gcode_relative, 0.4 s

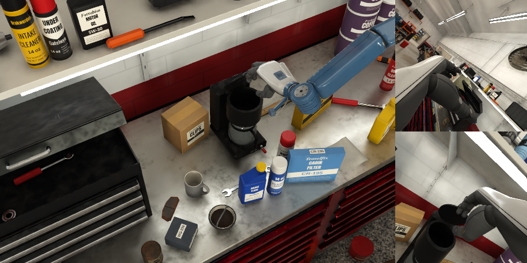R 514 -929 420, 0 -57 -82, 1 -82 57, 40, tips 21 36 177, 34 97 178, 9 98 178, -14 57 94, -30 56 85. L 744 88 679, 8 -99 6, -95 -9 -28, 136, tips 21 15 175, 30 -148 177, 6 -149 178, -18 -150 173, -40 -147 146. Camera 1228 -21 1530, -28 -57 -77, -88 48 -3

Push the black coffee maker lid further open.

T1 G91 G1 X0.1 Y-59.8 Z6.9 A0.0 B0.0 C0.0 S40.7
T1 M100 (middle) 1.0 -0.3 -0.1
T2 G91 G1 X-1.1 Y0.0 Z0.4
